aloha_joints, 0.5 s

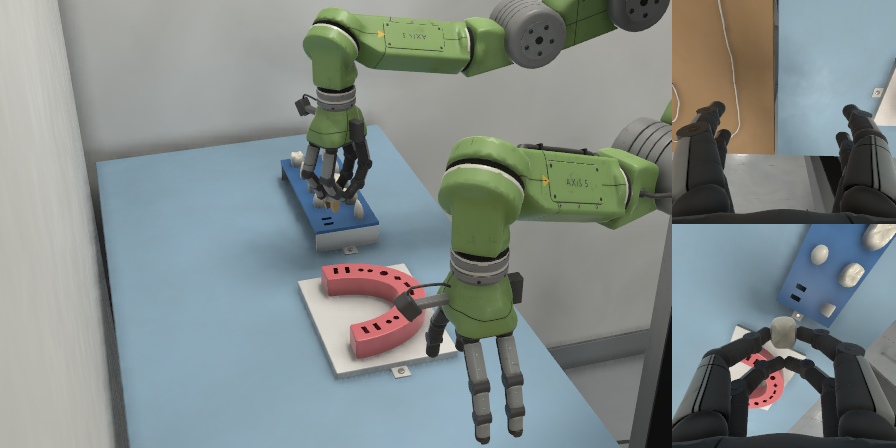R joints -8 -16 79 37 136 125 -73, 504 -139 952, 0 0 -100, -80 -60 0, 24, tips 18 -20 147, 18 20 146, -18 6 142, -18 -6 142. L joints 30 -20 74 57 58 -145 126, 426 397 988, 0 0 -100, 14 -99 0, 126, tips 18 74 147, 18 -74 147, -18 -74 147, -18 74 147. Torso joints 803. Base. Camera 666 1193 1677, -10 -86 -51, -99 13 -2
[0.524, -0.348, 1.297, 0.998, 1.010, -2.536, 2.198, 1.00, 0.018, 0.074, 0.147, 0.018, -0.074, 0.147, -0.018, -0.074, 0.147, -0.018, 0.074, 0.147, -0.133, -0.280, 1.383, 0.652, 2.378, 2.186, -1.272, 0.19, 0.018, -0.020, 0.147, 0.018, 0.020, 0.146, -0.018, 0.006, 0.142, -0.018, -0.006, 0.142, 0.803, 0.000, 0.000, 0.000]

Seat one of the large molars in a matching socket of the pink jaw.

[0.524, -0.349, 1.297, 0.998, 1.010, -2.536, 2.198, 1.00, 0.018, 0.074, 0.147, 0.018, -0.074, 0.147, -0.018, -0.074, 0.147, -0.018, 0.074, 0.147, -0.245, -0.263, 1.401, 0.602, 2.393, 2.165, -1.533, 0.07, 0.018, -0.007, 0.142, 0.018, 0.001, 0.140, -0.018, 0.002, 0.140, -0.018, -0.003, 0.140, 0.803, 0.000, 0.000, 0.000]
